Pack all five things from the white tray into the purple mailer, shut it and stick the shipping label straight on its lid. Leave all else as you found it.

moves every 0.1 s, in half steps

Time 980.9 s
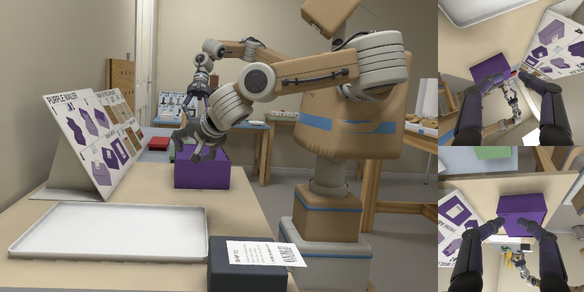C511 R482545597492587450600504492021t500481646i500518646e535476663 L485551470463557573412453492025t500521646i500479646e569494415

L513494438481516525500
L513494438481514525500e519504492
L513494440481514525500e513510498
L514496439480516524500
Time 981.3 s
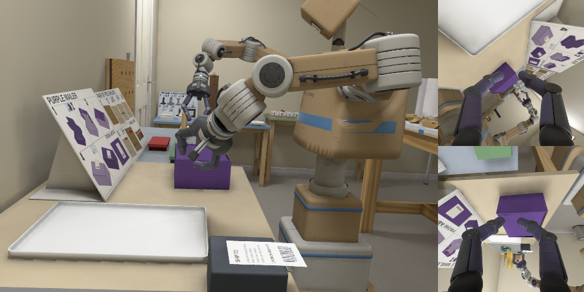C511 R481545597493587451600504492021t500481646i500518646e534476663 L487550457460559570421439507025t500521646i500479646e574495413

L513494440480516524500
L510494454486512519500
L506496481494506509500
hold
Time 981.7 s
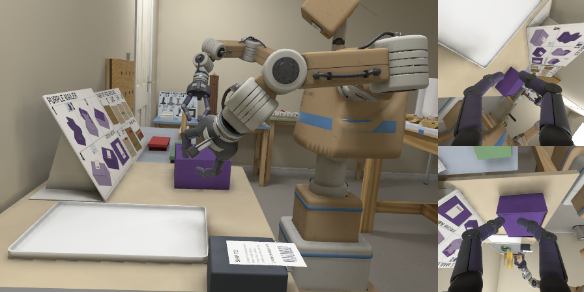C511 R481545597493587451600504492021t500481646i500518646e534476663 L489550446458561567433429522025t500521646i500479646e576495412

hold
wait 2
R504498502 L502496503
hold
hold
